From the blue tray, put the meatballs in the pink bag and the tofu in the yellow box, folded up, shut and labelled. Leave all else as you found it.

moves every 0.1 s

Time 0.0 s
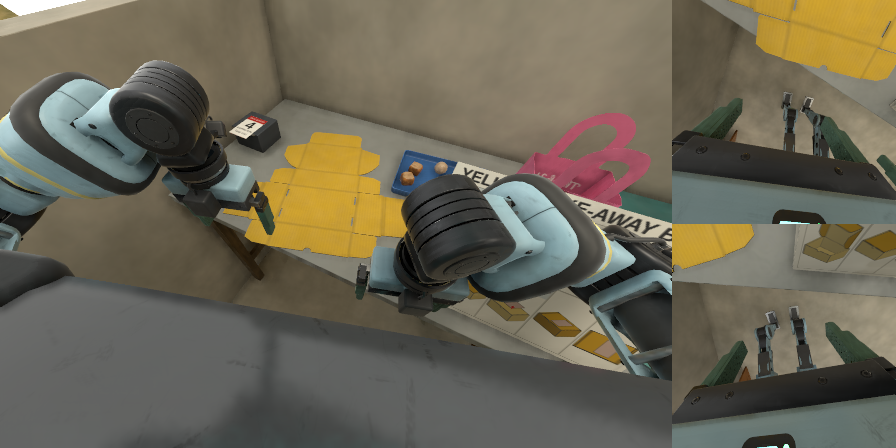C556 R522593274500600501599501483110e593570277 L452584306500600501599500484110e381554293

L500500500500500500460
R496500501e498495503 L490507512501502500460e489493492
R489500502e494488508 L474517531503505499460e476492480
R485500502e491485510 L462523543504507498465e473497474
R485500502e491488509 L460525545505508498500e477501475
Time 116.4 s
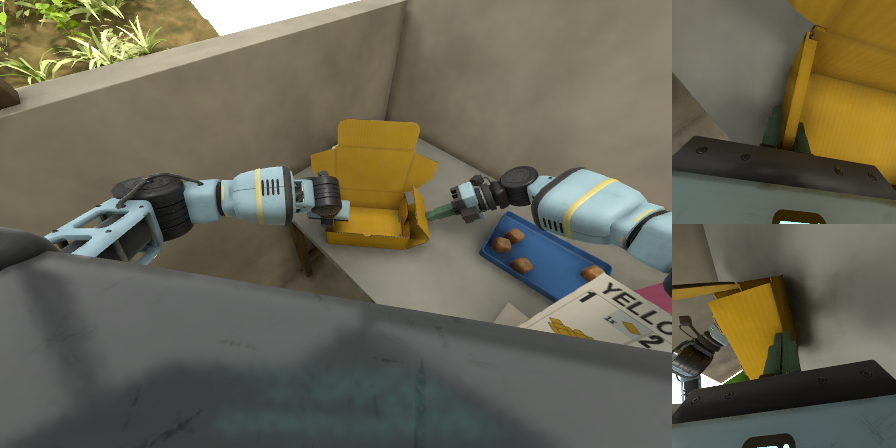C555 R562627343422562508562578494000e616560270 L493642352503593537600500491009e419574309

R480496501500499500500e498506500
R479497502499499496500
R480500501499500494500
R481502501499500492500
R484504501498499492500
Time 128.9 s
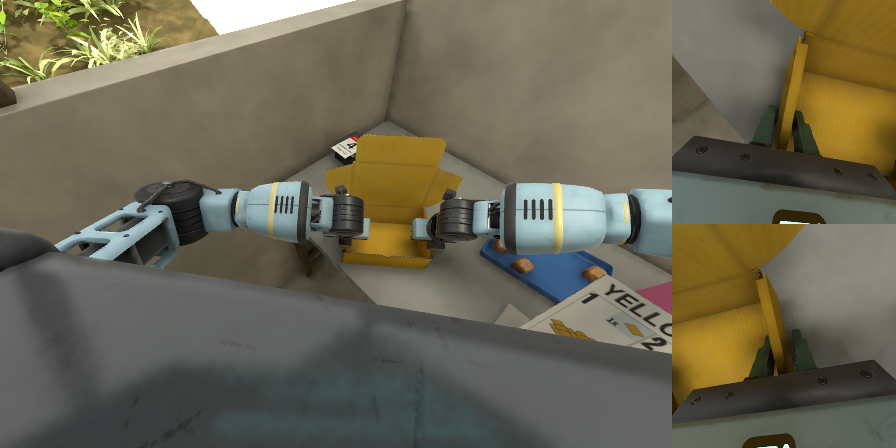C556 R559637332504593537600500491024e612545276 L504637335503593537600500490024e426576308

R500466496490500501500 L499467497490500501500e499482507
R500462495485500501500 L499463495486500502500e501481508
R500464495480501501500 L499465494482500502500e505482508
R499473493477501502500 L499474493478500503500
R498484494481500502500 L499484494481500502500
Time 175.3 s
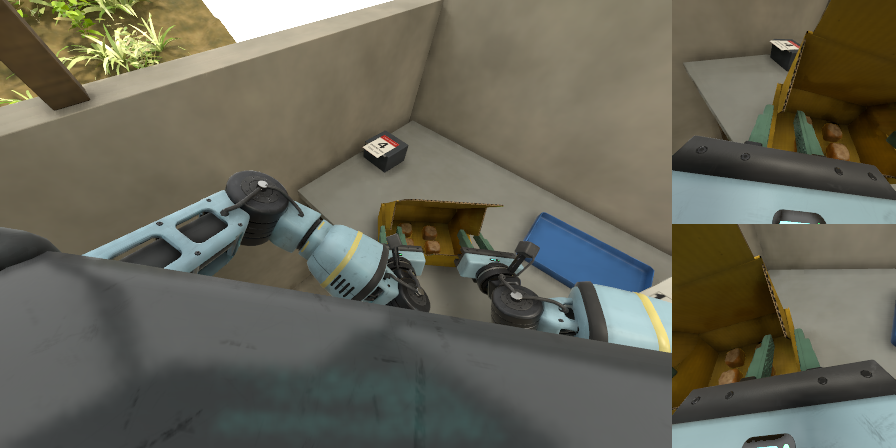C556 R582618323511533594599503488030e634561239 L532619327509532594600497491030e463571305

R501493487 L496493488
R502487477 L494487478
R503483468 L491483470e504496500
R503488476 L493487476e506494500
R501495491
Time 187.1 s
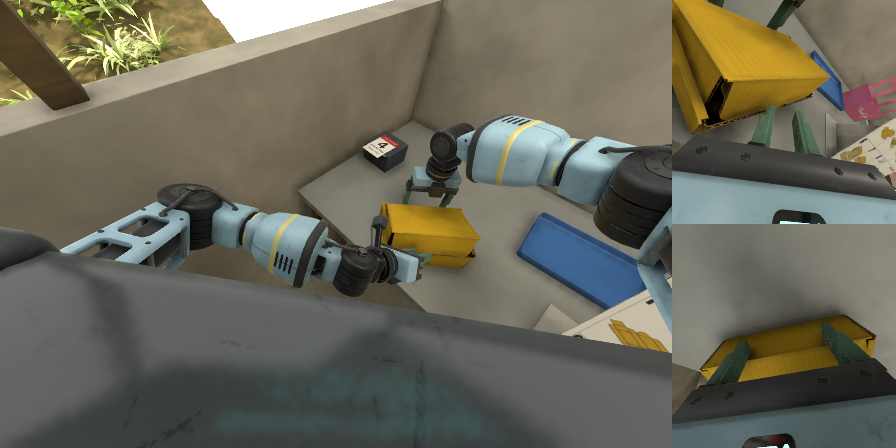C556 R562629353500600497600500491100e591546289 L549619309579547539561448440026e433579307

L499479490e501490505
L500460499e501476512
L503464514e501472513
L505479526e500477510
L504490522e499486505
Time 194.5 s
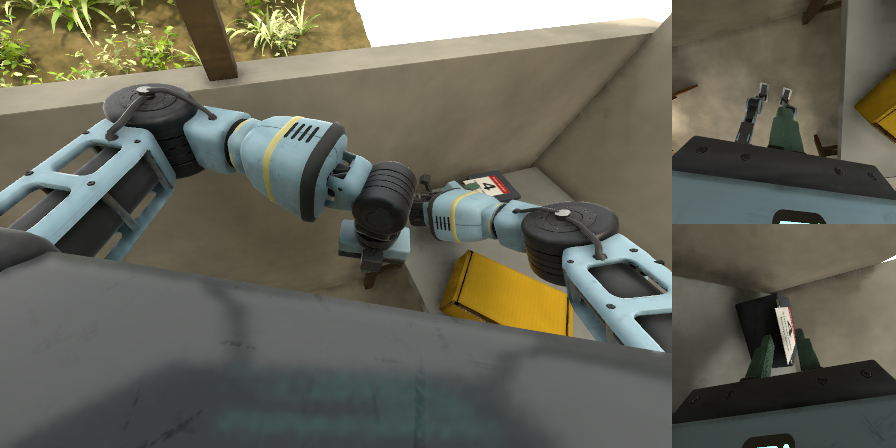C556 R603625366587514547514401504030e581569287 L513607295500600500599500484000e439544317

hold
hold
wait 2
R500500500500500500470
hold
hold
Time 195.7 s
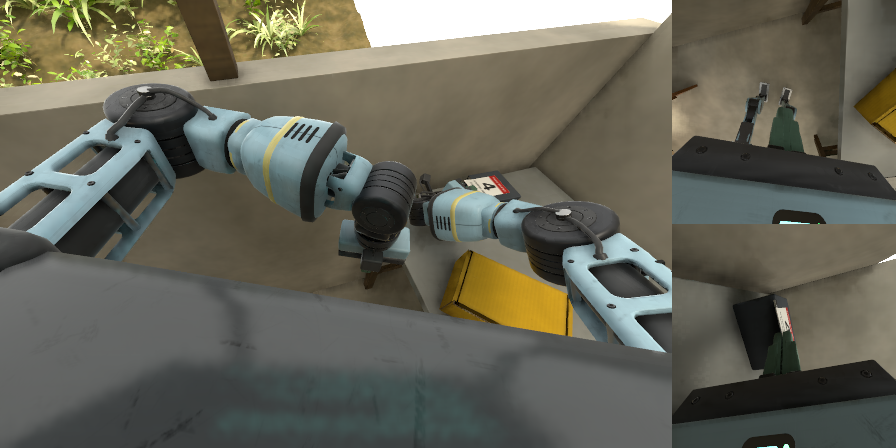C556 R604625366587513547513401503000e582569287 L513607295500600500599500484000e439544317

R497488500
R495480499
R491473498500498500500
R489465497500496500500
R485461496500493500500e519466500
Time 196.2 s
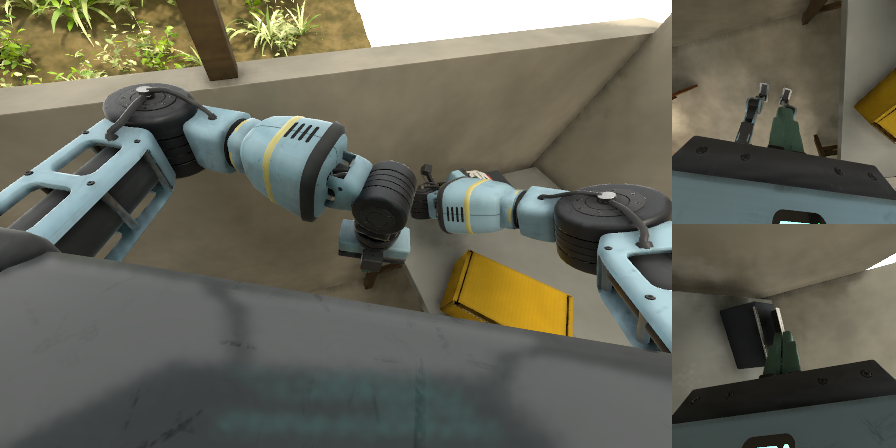C556 R600612365586514550514401504000e589559288 L513607295500600500599500484000e439544317

R482463495499490500500e519465499
R485473496499491500500
R493489498
hold
R501501501500500500500
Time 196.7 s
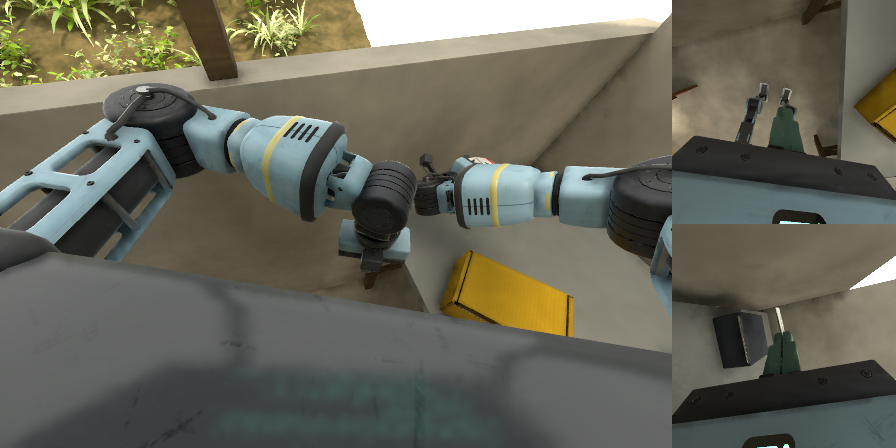C556 R594601364579514559513401506000e595548287 L513606295500600500599500484000e439543317

hold
hold
B499500497
B497500488
B494500476
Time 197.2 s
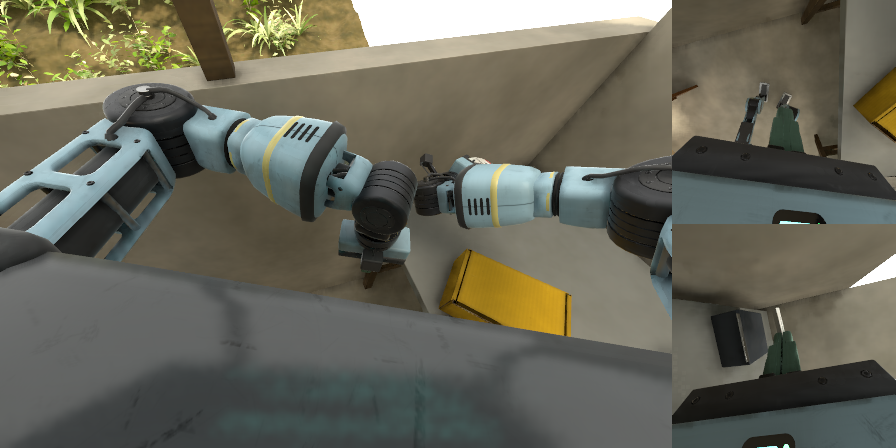C556 R594601364579514559513401506000e595548287 L513607295500600500599500484000e440543316

B491500464
B488500453
B485501444
B483501436
B482501431
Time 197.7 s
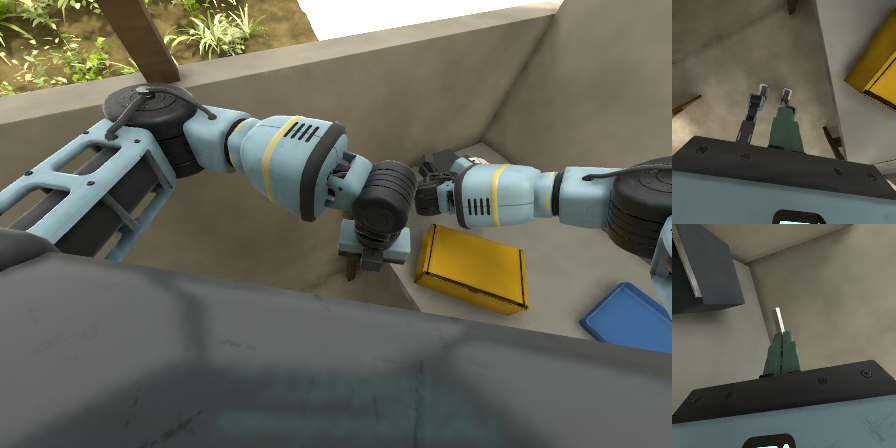C556 R594601364579514559513401506000e595549287 L513607295500600500599500484000e439543316

B481501427
B480501425
B480501425
B481501427
B483501432
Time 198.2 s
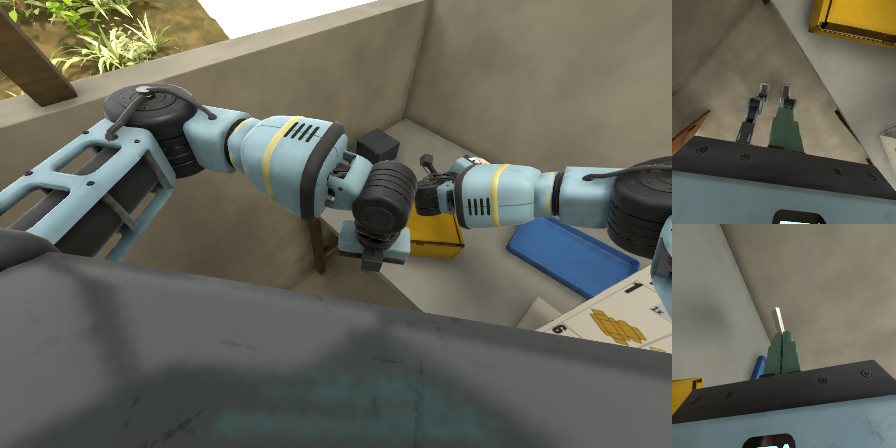C556 R594601364579514559513401506000e595548287 L513606295500600500599500484000e439543317

B485501439
B486501447
B489501456
B492500468
B495500480
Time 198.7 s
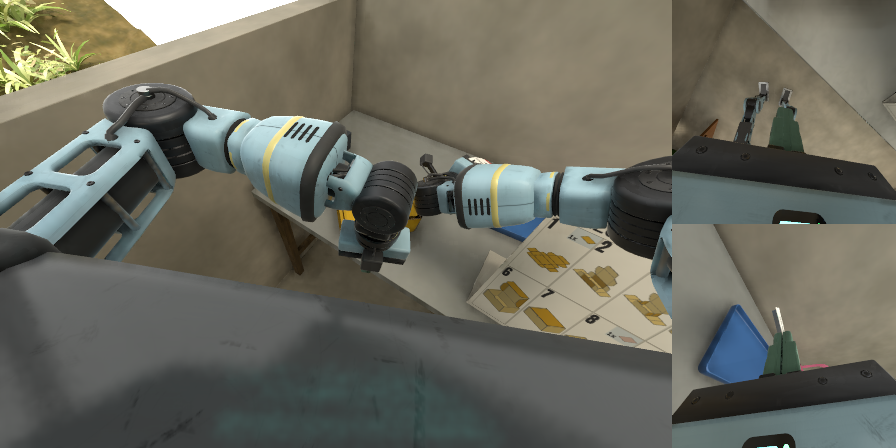C555 R594601364579514560513401506000e595549287 L513606295500600500599500484000e439544317

hold
hold
hold
hold
hold
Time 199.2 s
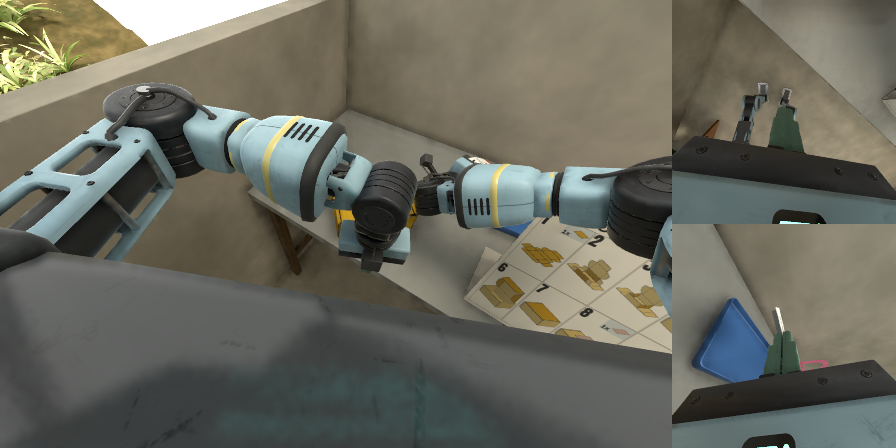C556 R594601364579514559513401506000e595548287 L513607295500600500599500484000e439543316

R483500495499489500500 L492499520501498495500
R465501491499478501500e516493492 L484497541503496489500
R457500489499474501500e520496490 L481496548503495487500
R457500488498473501500e520501488 L482497548503495487500
R458501487498474501500e519503487 L485498549504495487500
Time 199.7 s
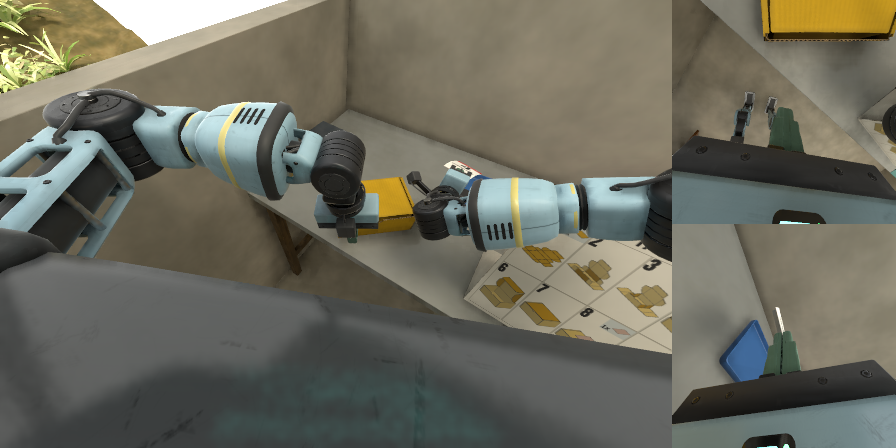C556 R577601359553517583511401513000e603547283 L506605314518598504598483490000e420545315

R458500488499474502500e518504487 L489497550504495487500
R456503487499473502500e517505488 L495502551504495487500
R456504486499473501500e514502490 L502504553504495487500
R456505485499473501500e513505489 L509504553504495486500
R456506484499473501500e512507490 L513505551504495487500
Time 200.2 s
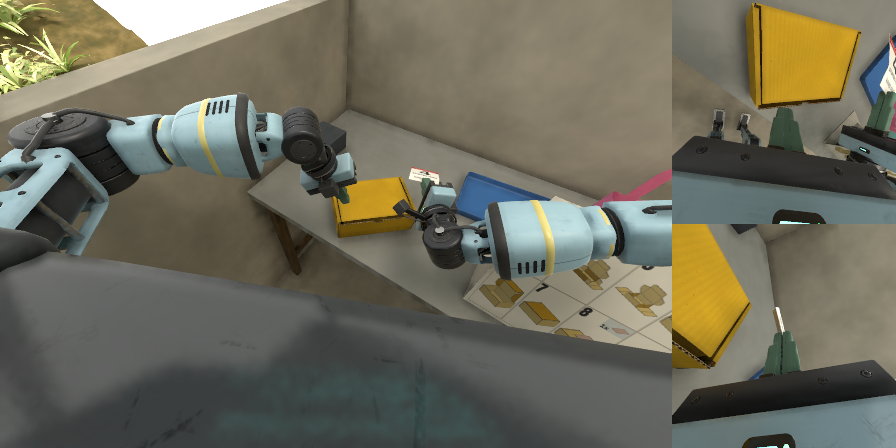C556 R553602352506520598505402519000e610549277 L504606343541590514591459497000e408551312

R457508484498473501500e509507491 L514506545503495488500
R458509484498474501500e509510491 L512505538503496490500
R464507485499478501500e506508493 L510502530503497492500
R472507488499483501500e502504497 L508503521502498494500
R485502494500490501500e501500499 L505500512
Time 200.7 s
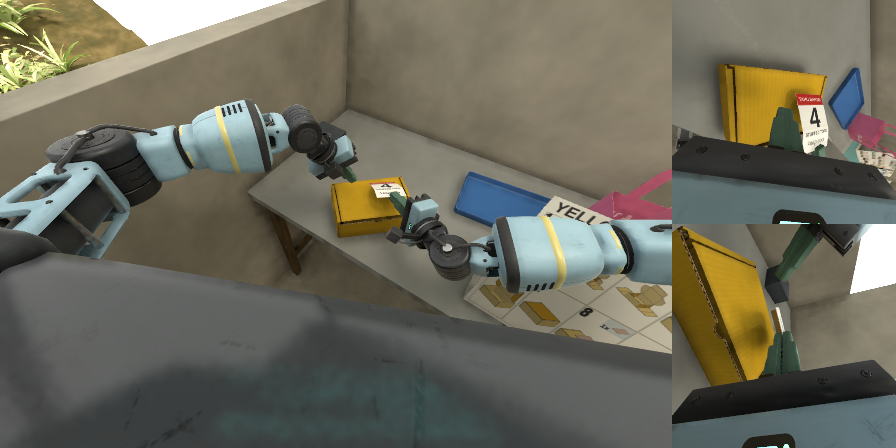C556 R533606344465522591497403522000e613553273 L509608362554581521583444500000e413556313

R495503497 L502502503500499499500
hold
hold
hold
hold
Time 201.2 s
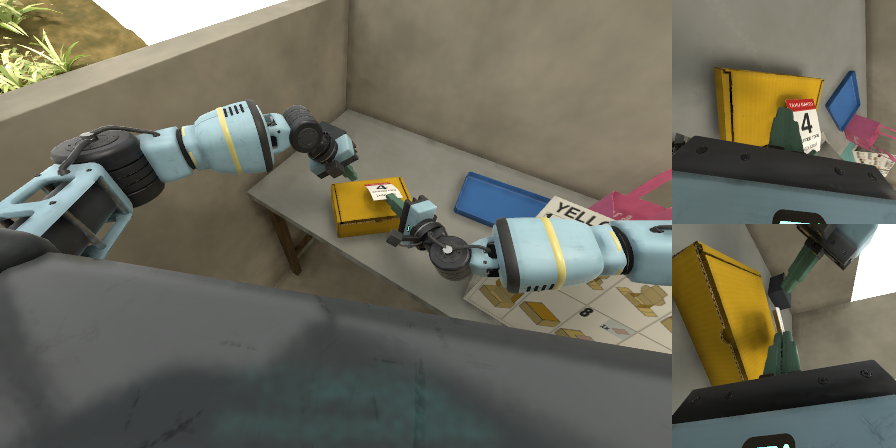C556 R531606343462522590497403522000e614553273 L510608363555581522583444501000e413557312

R498505507499499500500 L517506506
R496510512498499500500 L533511513
R497516511496500499500 L537514513
R499520506495500499500 L530515511
R499521502495500499500 L520517507
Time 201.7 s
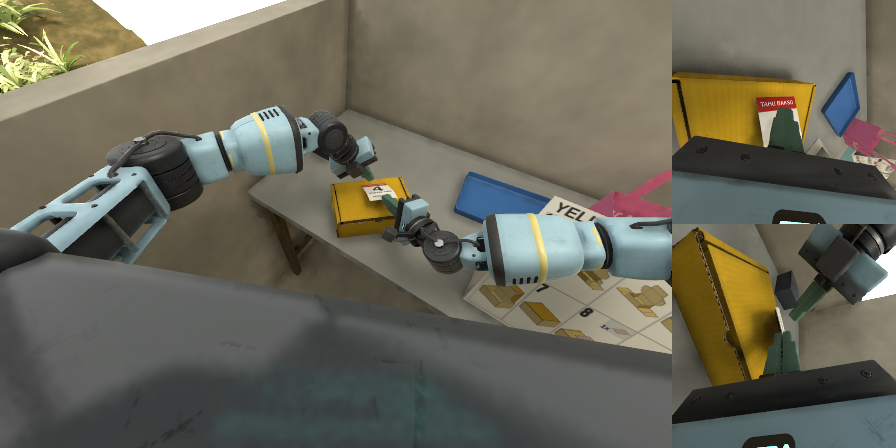C556 R530613347462527588496404527000e610555275 L523614368555581521583444501000e429561314

R499519501495500499500e494503504 L512518504501499500500e517506498
R499516501495500500500e494501504 L506516502
R500512501497500500500 L503514501
L502512500
R500502500499500500500 L502508500
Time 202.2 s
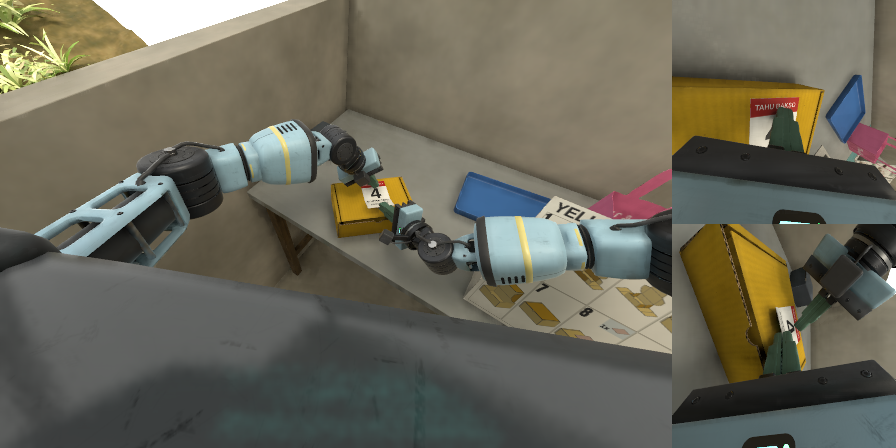C556 R530621348462532587496406533000e608557277 L527622369555581522583444501000e436564313

L501505500
L501505500
hold
hold
hold
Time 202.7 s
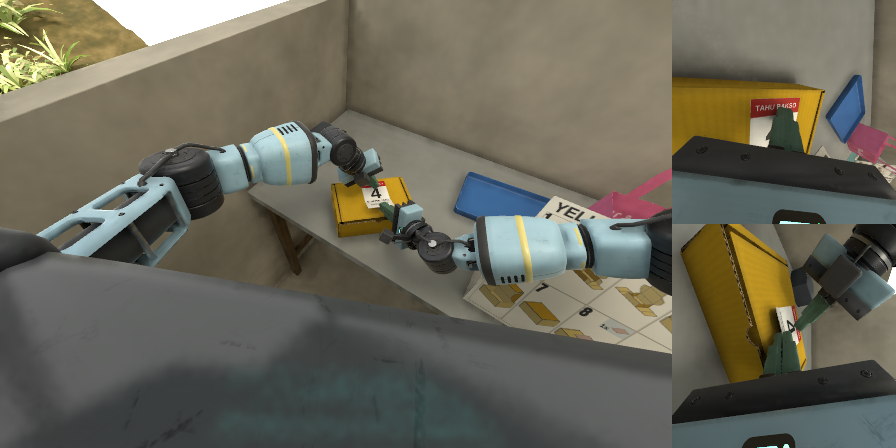C556 R530621348462533586496406534000e608557277 L527623369555581522583444501000e436565313

R500499500500500500514
R500499500500500500509
hold
hold
R500499499
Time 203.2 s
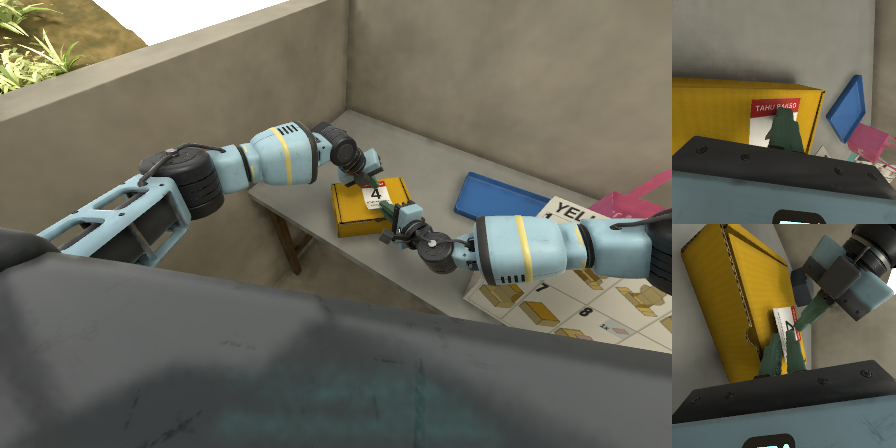C556 R530621348462533586496406534008e608557277 L528623369555581522583444501000e436565313

R501497497
R502496492
R503496482
R504498474
R504505473
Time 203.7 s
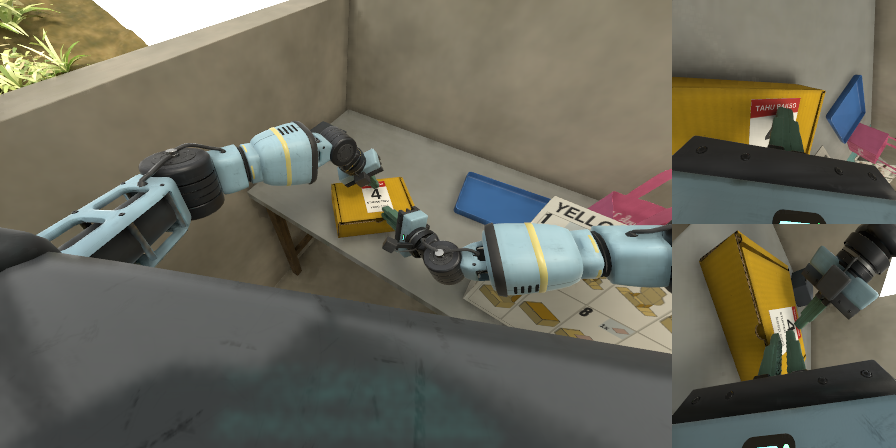C556 R531619340462533586496406534008e612557274 L528623369555581522583444501000e436565313

R504512478e509517486
R502520489
R500523500 L501503499
R498517508 L502503493
R499508512 L503504486
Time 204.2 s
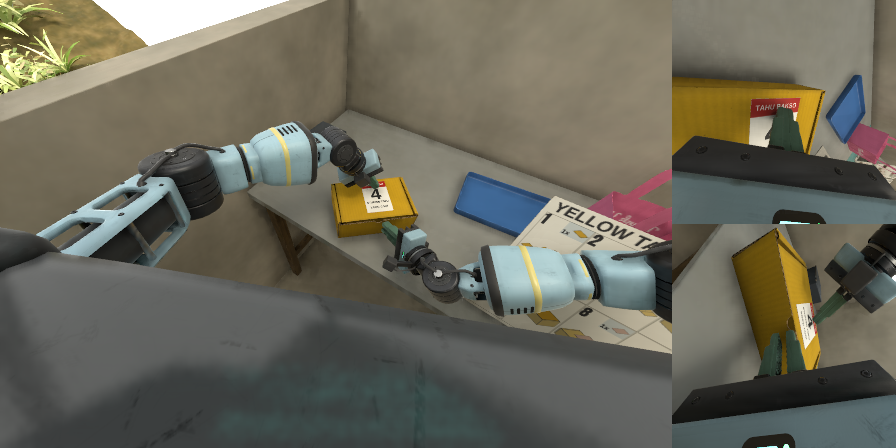C556 R532628335462533586496406534008e613565270 L527623369555581523583444501000e435565313

R499503508 L503505478
R500503504 L504505473
L505505471
L505505470e492500500
L504505470e493500500
